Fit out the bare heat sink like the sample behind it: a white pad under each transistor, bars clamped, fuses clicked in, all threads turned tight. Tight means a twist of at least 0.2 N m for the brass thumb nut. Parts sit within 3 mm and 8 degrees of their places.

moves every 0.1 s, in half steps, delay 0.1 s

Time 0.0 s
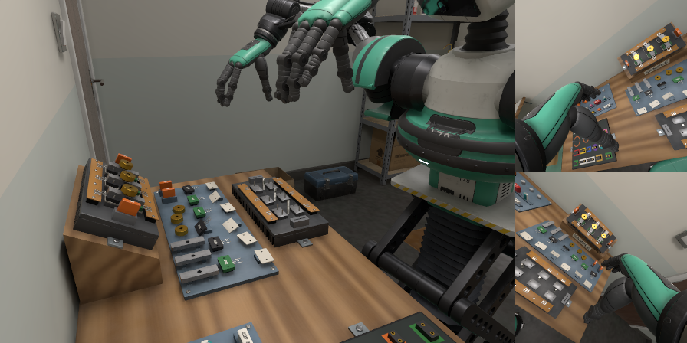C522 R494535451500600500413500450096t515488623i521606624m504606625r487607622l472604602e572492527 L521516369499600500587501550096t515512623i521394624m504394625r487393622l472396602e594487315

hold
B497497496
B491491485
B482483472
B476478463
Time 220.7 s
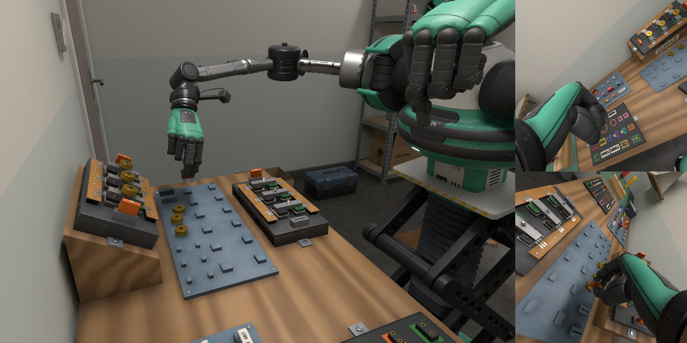C522 R463572426480598492538500407004t515536624i524556625m506555625r490542556l478542551e520519508 L545520338499600500593501537000t521456581i517452625m506457574r490460566l478462560e634510307

R609500443500498497500t501515495i498492497m500493497
R609498443
R609500445e503484503
R609500445e501476496
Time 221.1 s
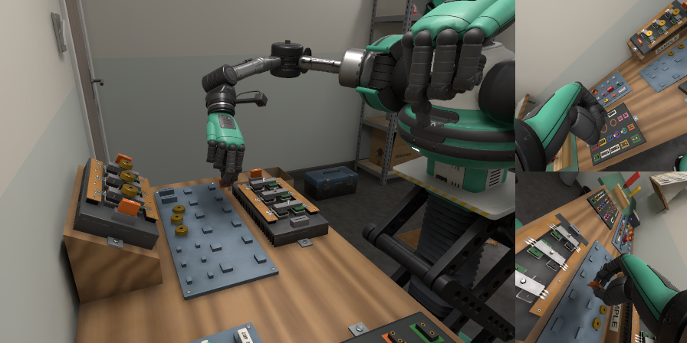C522 R485572415480598492538501408004t515536624i523555625m506555625r490543556l478542551e523518513 L545520337499600500593501537000t521456581i517452625m506457574r490460566l478462560e634511307

R607498444500498500500
R607498444
R601500449498498499500
R588502454e492476469
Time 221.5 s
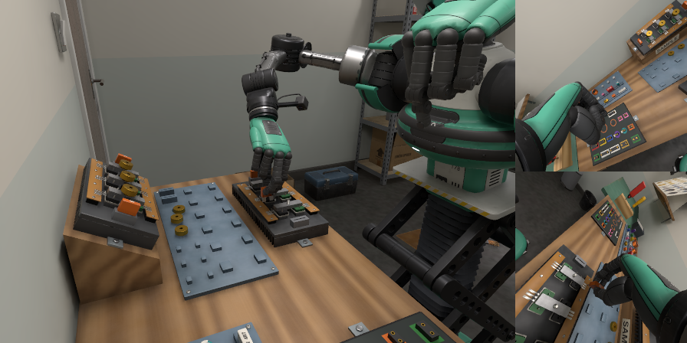C522 R508572403479598492539501408004t515536624i523555625m507555625r490543556l478542551e522513511 L545520337499600500593501537000t521456581i517452625m506457574r490460566l478462560e634510307

R568510466e492484469
R546520476e492494478
R523524488e494502485
R507518495
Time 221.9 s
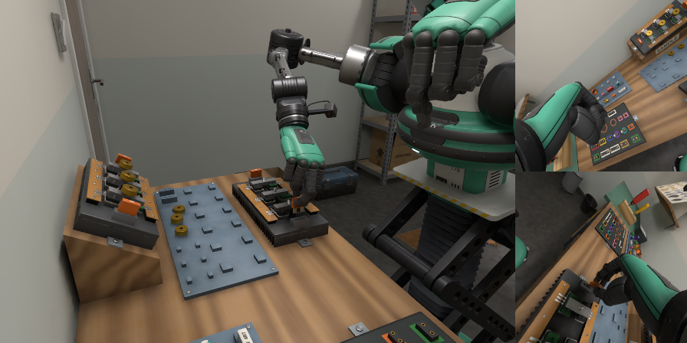C522 R521575396480598492539500408004t515536624i523555625m507555625r490543556l478542551e520510505 L545520337499600500593501537000t521456581i517452625m506457574r490460566l478462560e633511307

R502510501
hold
R499500502
hold
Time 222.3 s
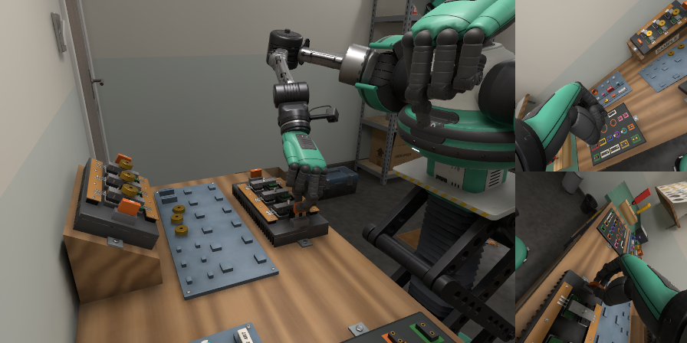C522 R521577396480598491539500408004t515536624i523555625m507555625r490543556l478542551e520510504 L545520338499600500593501537000t521456581i517452625m506457574r490460566l478462560e634511307

hold
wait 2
R500500500500498500500
R500502500500496500500
hold
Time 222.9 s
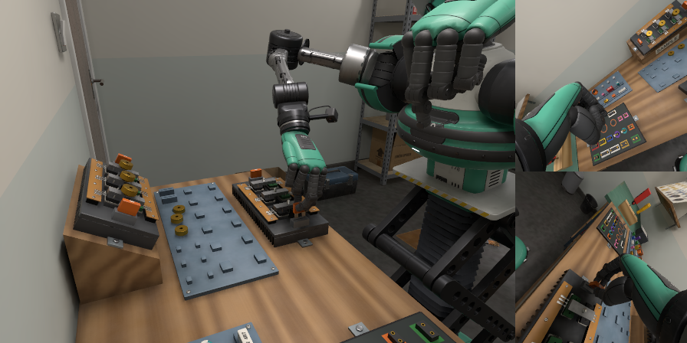C522 R521577396480598491540500408004t515536624i523555625m507555625r490543556l478542551e520510504 L545520337499600500593501537000t521456581i517452625m506457574r490460566l478462560e634511307

R500502500
hold
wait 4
R501500498
hold
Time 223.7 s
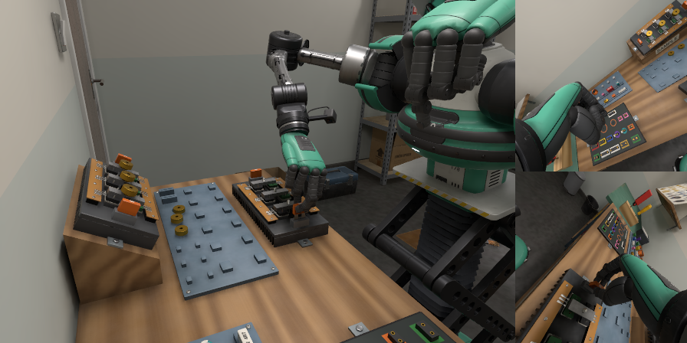C522 R521578396480598491541500409004t515536624i523555625m507555625r490543556l478542551e520511504 L545520337499600500593501537000t521456581i517452625m506457574r490460566l478462560e634511307

R501500498
R501502498
hold
R500504500
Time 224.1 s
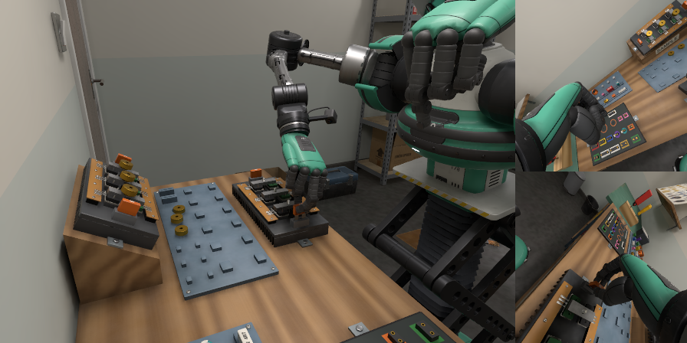C522 R521578396480598491541500409004t515536624i523555625m507555625r490543556l478542551e520511503 L545520337499600500593501537000t521456581i517452625m506457574r490460566l478462560e634511307

R500504500
R500506500
hold
Rt502517494m499491495
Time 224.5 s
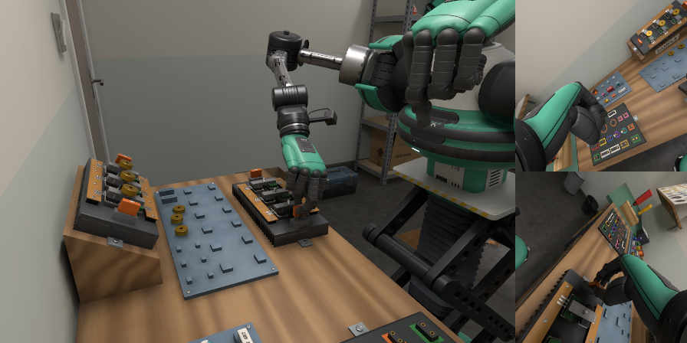C522 R521579396480598491541500409004t515536624i523555625m507555625r490543556l478542551e520511503 L545520338499600500593501537000t521456581i517452625m506457574r490460566l478462560e634511307

Rt503519494i498491497m499490495
Rt503521492i498490496m499489494
hold
hold
R500504500t504530486i497485493m499485492
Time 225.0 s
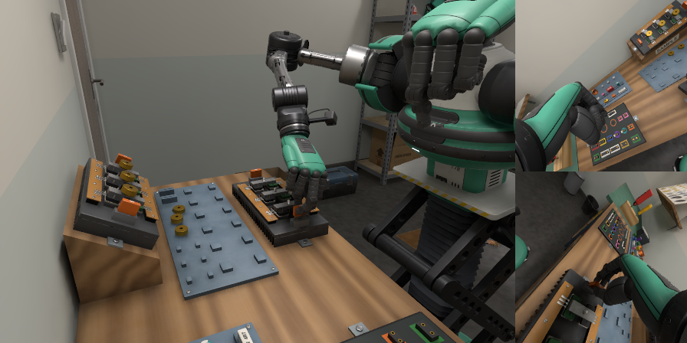C522 R521579396480598491541500409004t515537624i523555625m506555625r490543556l478542551e520511503 L545520338499600500593501537000t521456581i517452625m506457574r490460566l478462560e634511307

R500506503t505535481i496482491m498482489
R500510503t505536481i497481491
R502512501
R500512500m498483491
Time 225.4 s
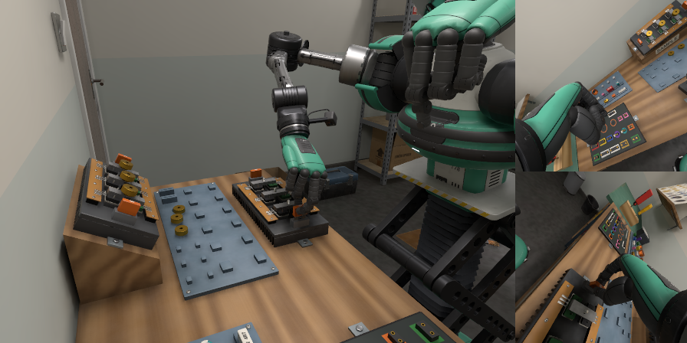C522 R521579396480598491541500409002t514537624i517554624m507554624r490543556l478542551e520512504 L545520337499600500593501537000t521456581i517452625m506457574r490460566l478462560e634511307

R498514499
R498514499
hold
hold
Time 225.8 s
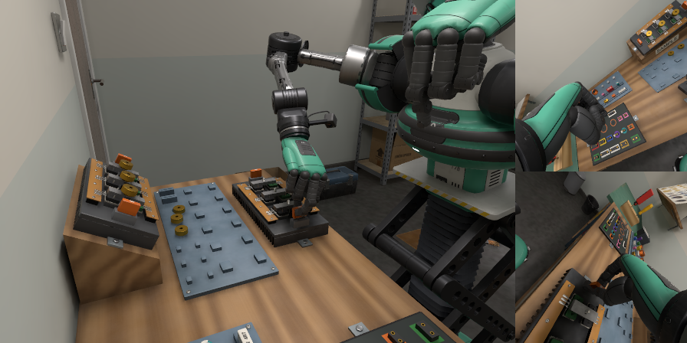C522 R521580396480598491541500409003t513536624i516554624m505554624r490543556l478542551e519512503 L545520338499600500593501537000t521456581i517452625m506457574r490460566l478462560e634511307

R500516500
R500522500t506537480i503481491m500484491
R500526500
R499530502i502482492
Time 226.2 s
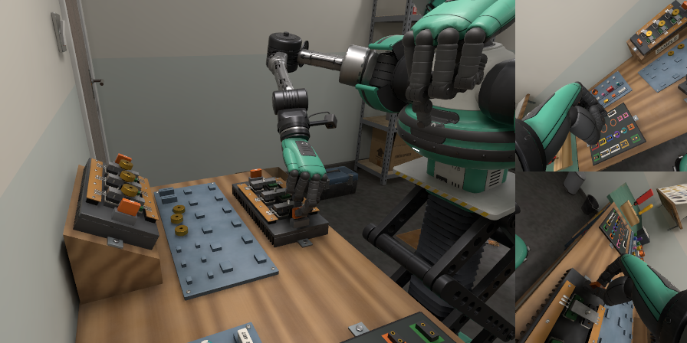C522 R521581396479597490541500409002t513537624i518554624m505554624r490543556l478542551e519512503 L545520338499600500593502537000t521456581i517452625m506457574r490460566l478462560e634511307

R499534502
R500530500
hold
hold
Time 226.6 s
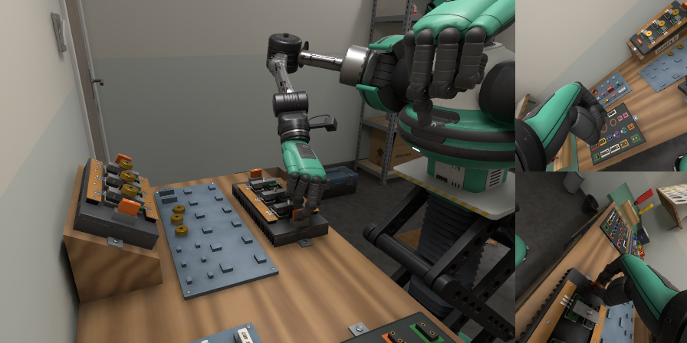C522 R521582396479597490541499409002t514537624i519554625m506554624r490543556l478542551e519513503 L546519338498600499593502537000t521456581i517452625m506457574r490460566l478462560e634511307

hold
R499514502
R500502500
R500498500
R500496500
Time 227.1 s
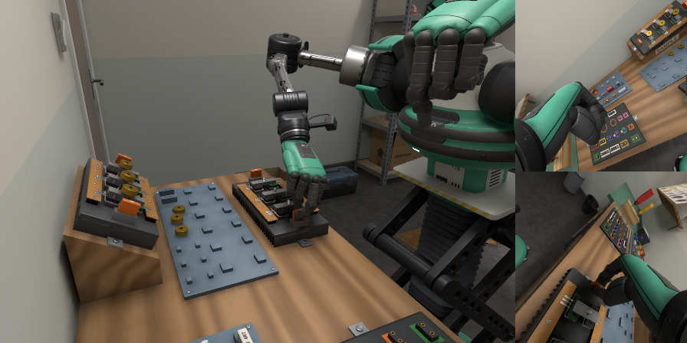C522 R521582396480597491541500409003t514537624i519554625m506554625r490543556l478542551e519513503 L545520338499600500593501537000t521456581i517452625m506457574r490460566l478462560e634511307

R500496500
Rt504530486i501485493m499486492
hold
Rt505533483i500483492m501484491
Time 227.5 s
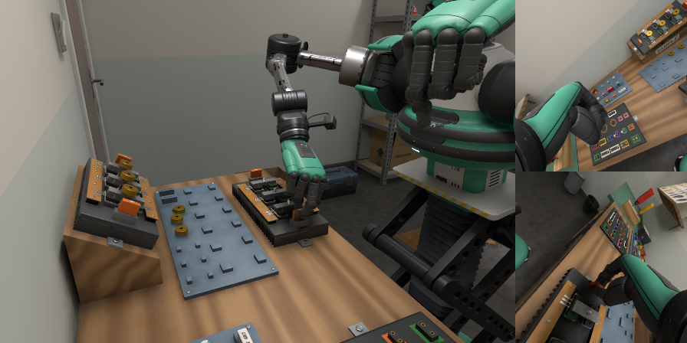C522 R521581396480598491541500409003t514537624i520555625m504554625r490543556l478542551e519513503 L545520337499600500593501537000t521456581i517452625m506457574r490460566l478462560e634511307

Rt505537480i499482491m504483490
hold
Rt505536481
hold
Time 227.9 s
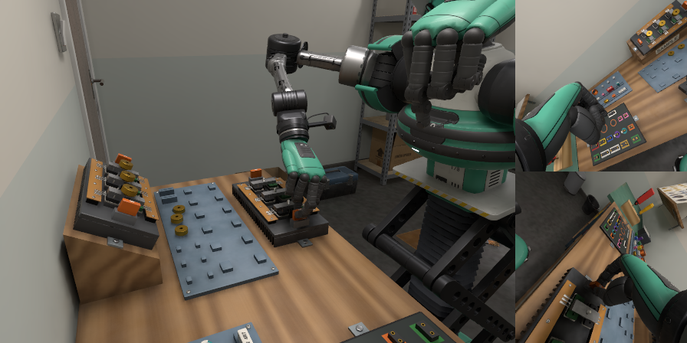C522 R521581396480598491541500409003t515537624i517554624m506554625r490543556l478542551e519513503 L545520337499600500593501537000t521456581i517452625m506457574r490460566l478462560e634511307

hold
R502498501
R502500501t503529487i503486494m499487493e501490498
Rt501510497i502495499m500495498e501490498
Rt500499500i499500500m501500500
R502502501t500499500i497501500m501501500
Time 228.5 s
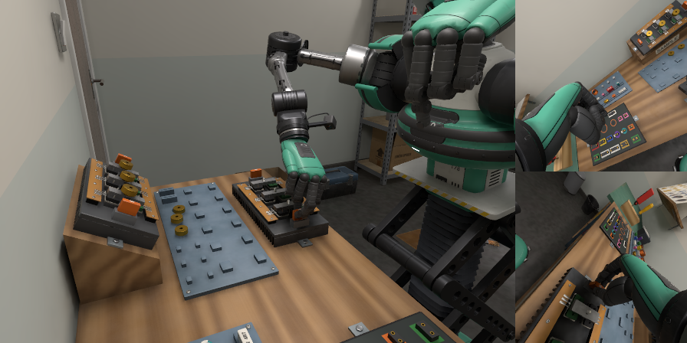C522 R521581396480598491541500409004t515536624i520555625m505555625r490543556l478542551e519512503 L545520337499600500593501537000t521456581i517452625m506457574r490460566l478462560e634511307

Rt500499499i498502499m500502499
Rt500499500i499502500m500502500
R500500500t500495500i500507500m500507500r500499502l500499502
Rt500494500i502507500m500507500r500499504
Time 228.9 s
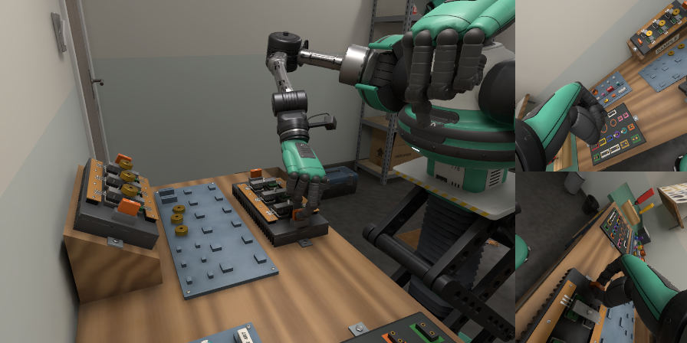C522 R521582396480598491541500409009t514533624i517557625m506557625r490543556l478542551e519512503 L545520337499600500593501537000t521456581i517452625m506457574r490460566l478462560e634511307

Rt501496500i504506500m501506500r500497505l501498506
Rr500499506l500499503
Ri503502501
Ri503501500r500500504l501499503
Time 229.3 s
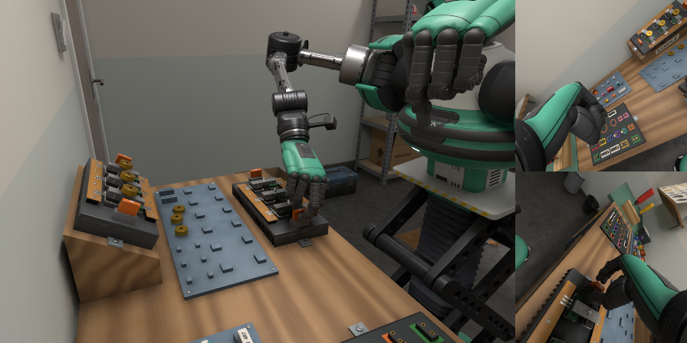C522 R521582396480598491541500409021t515529624i521564625m506564625r490540562l478540556e519512503 L545520337499600500593501537000t521456581i517452625m506457574r490460566l478462560e634511307

Ri502500500
Ri501500500l501499503
Rr500500501
R500496500t500497500i500504500m500504500l500500501
R500482500t500492500i500508500m500509500
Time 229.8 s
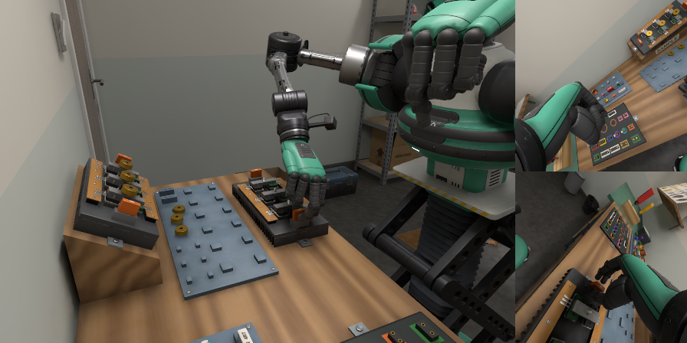C522 R521582396480598491541500409021t515529624i523565625m507564625r490540566l479539559e519512503 L545520337499600500593501537000t521456581i517452625m506457574r490460566l478462560e634511307

R493464502
R459460502501498498500
R422468502501494498500
R392482503503492497500
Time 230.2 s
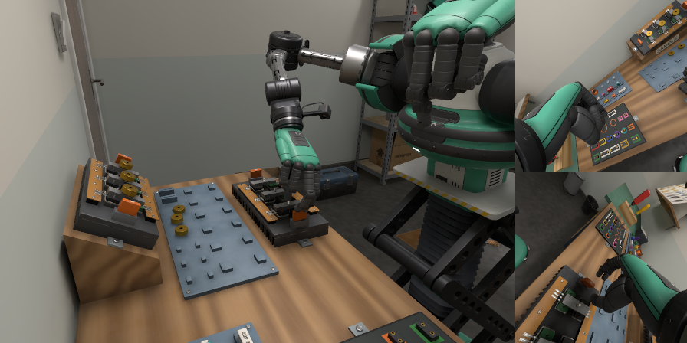C522 R515575396481598491542500409037t515521624i523573625m507573625r490540566l479539559e520511504 L545520337499600500593501537000t521456581i517452625m506457574r490460566l478462560e634511307

R380494503503492497500e488524471
R377498503501492498500e487522463
R377498503501490498500e486522452
R376500505501492498500e485524437
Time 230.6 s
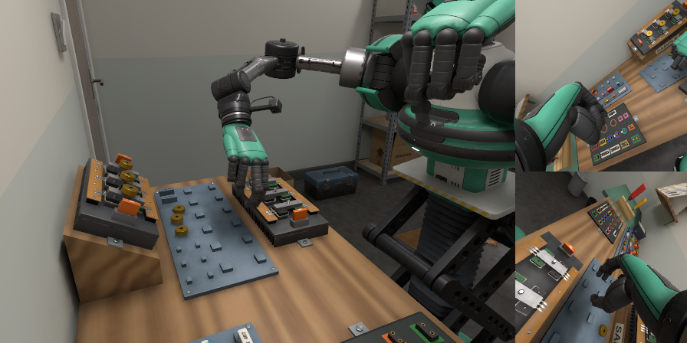C522 R491573397484598492547500412037t515521624i523573625m507573625r490540566l479539559e518516499 L545520337499600500593501537000t521456581i517452625m506457574r490460566l478462560e634510307

R377504503501492498500e488524424
R388514502500494500500e490528416
R408534501500494500500e496530408
R442550498
